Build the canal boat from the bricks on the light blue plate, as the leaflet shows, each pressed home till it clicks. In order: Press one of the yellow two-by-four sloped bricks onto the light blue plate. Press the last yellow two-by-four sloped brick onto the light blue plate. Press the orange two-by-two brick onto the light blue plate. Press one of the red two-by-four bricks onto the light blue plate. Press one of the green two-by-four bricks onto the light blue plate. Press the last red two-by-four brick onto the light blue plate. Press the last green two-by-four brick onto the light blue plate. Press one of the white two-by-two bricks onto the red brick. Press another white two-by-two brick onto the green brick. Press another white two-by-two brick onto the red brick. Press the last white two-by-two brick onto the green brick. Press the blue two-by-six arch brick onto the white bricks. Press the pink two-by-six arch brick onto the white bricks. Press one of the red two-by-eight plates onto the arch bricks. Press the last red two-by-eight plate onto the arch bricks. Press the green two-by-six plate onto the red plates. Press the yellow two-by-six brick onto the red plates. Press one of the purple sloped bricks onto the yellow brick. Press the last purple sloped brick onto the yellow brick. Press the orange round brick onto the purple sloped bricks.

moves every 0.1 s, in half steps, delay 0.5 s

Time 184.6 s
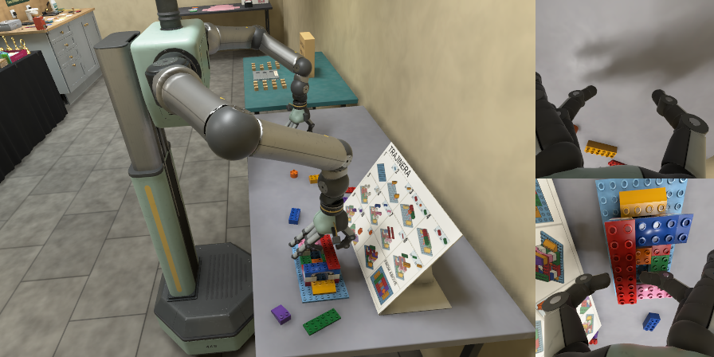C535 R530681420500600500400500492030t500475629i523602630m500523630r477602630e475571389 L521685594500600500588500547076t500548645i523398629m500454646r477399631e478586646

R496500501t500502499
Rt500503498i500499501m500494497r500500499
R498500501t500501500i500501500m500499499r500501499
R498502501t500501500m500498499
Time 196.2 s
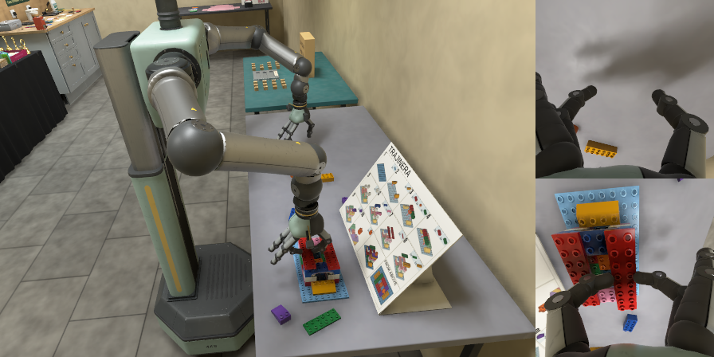C535 R514681417500600499400500491024t500477629i523594636m500519631r477596635e460574382 L521685594500600500588500547076t500548645i523398629m500454646r477399631e478586646

R501504502
R498504501
R498502501
hold
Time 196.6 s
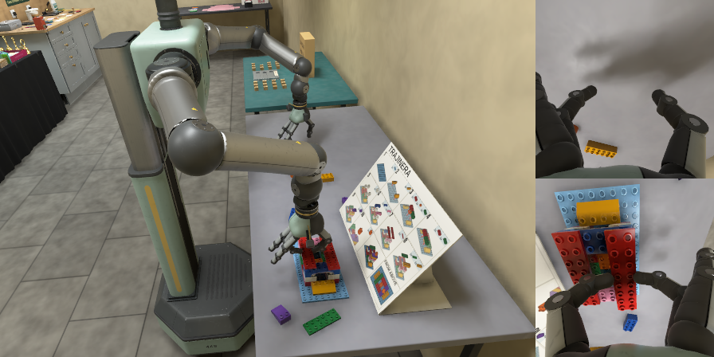C535 R514681417500600499400500491024t500477629i523594636m500519631r477596635e460574382 L521685594500600500588500547076t500548645i523398629m500454646r477399631e478586646

hold
hold
R498500501
R498502501
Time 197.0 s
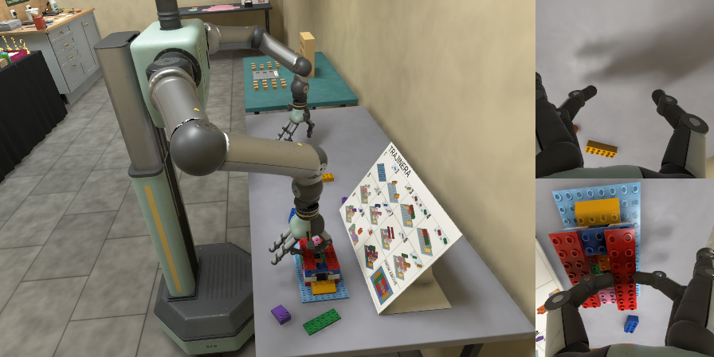C535 R514683417500600499400500492024t500477629i523594636m500519631r477596635e461574382 L521685594500600500588500547076t500548645i523398629m500454646r477399631e478586646

R498504501
R498506501
R496512499
R494516500
R494516500t500504498
Ri500501499m500495500r500502499
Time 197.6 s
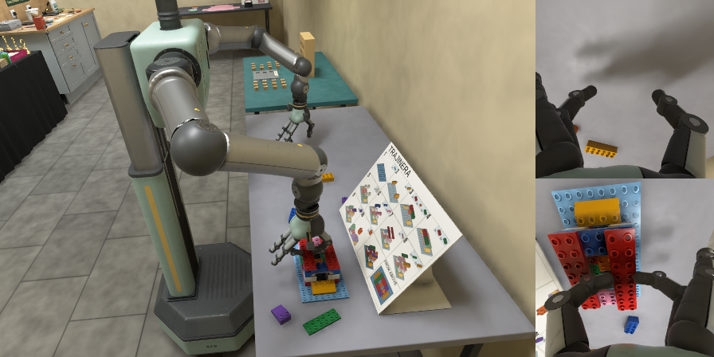C535 R514683417500600499400500492024t500477629i523594636m500519631r477596635e461574382 L521685594500600500588500547076t500548645i523398629m500454646r477399631e478586646

Rt500504499m500494500
R494512500r500502498
Rt500503500m500495500r500501499
R496506499t500501500m500498500r500500501
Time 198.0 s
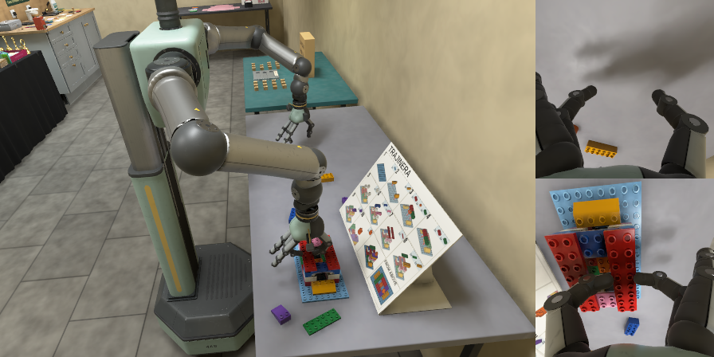C535 R514684417501600499400501492025t500476628i523594636m500519628r477596635e461575382 L521685594500600500588500547076t500548645i523398629m500454646r477399631e478586645

R498502501t500499500i500499501m500500501
R498498501m500501500
R498496501t500499500
R498494501t500498500m500502500
R498492501t500496500m500504500
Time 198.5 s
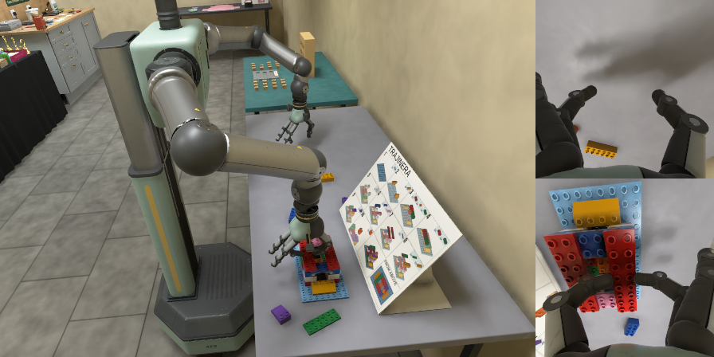C535 R514684417501600499400501492025t500476628i523595636m500519628r477598633e461575382 L521685594500600500588500547076t500548645i523398629m500454646r477399631e478586645

Rt500495501i500503498m500508501r500503498
Ri500506495m500509501r500504496
R498496501i500506495m500508502r500505496
R498494501m500506501r500505496
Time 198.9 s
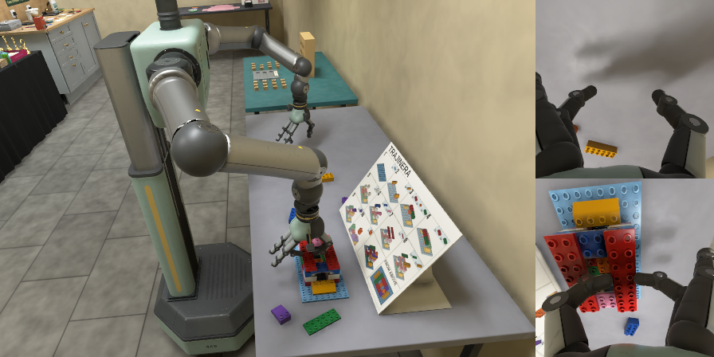C535 R514684417500600499400500492026t500475628i523594636m500519628r477596635e461575382 L521685593500600500588500547076t500548645i523398629m500454646r477399631e478586646

Rm500504501
Ri500504496
Rm500501500
Rm500499500
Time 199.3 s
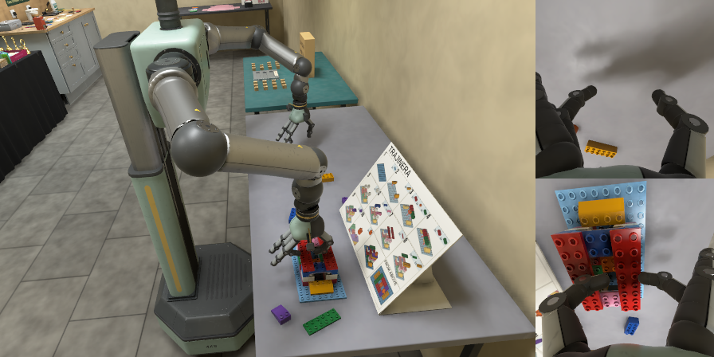C535 R514684417500600500400500492038t500471628i523597634m500527630r477598633e461575382 L521685594500600500588500547076t500548645i523398629m500454646r477399631e478586646

Ri500505496r500501499
R499500503499498504500m500498499
R499502503500500506500i500503498m500497499e524494509
R498504501499500504500i500503497
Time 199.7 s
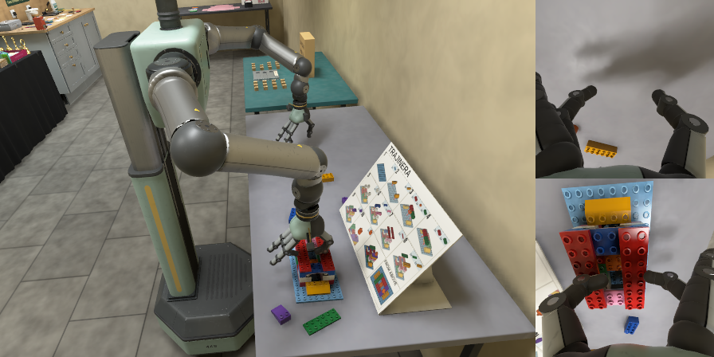C535 R514683417500600500400500492044t500470629i523598634m500532631r477602630e461574382 L521685594500600500588500547076t500548645i523398629m500454646r477399631e478586646

R497506499m500497499
R496508499t500500501m500496499r500502498
R496510499m500495499
R496510499
